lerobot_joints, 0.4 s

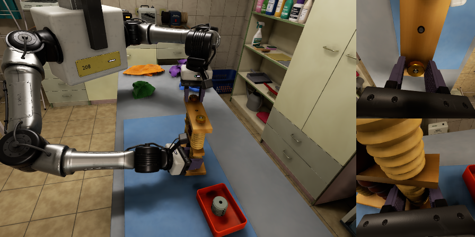R joints 57 29 -72 81 -75 20 -46, 644 -22 61, 44 84 -31, 89 -46 0, 41. L joints 93 22 -82 89 93 -99 19, 553 66 231, 0 0 -100, -74 -68 0, 39. Torso joints 410. Camera 878 -426 553, -50 64 -58, 76 65 5
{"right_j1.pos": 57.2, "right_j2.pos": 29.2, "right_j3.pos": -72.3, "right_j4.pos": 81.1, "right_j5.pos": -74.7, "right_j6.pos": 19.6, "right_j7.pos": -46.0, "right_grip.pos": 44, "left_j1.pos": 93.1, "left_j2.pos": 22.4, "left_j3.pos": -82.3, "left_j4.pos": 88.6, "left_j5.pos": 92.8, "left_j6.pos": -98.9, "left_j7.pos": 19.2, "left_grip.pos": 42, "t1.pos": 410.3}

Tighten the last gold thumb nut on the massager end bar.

{"right_j1.pos": 57.3, "right_j2.pos": 29.2, "right_j3.pos": -72.4, "right_j4.pos": 81.1, "right_j5.pos": -74.7, "right_j6.pos": 19.6, "right_j7.pos": -45.9, "right_grip.pos": 33, "left_j1.pos": 93.7, "left_j2.pos": 22.4, "left_j3.pos": -83.0, "left_j4.pos": 88.6, "left_j5.pos": 93.2, "left_j6.pos": -98.4, "left_j7.pos": 70.7, "left_grip.pos": 42, "t1.pos": 410.1}
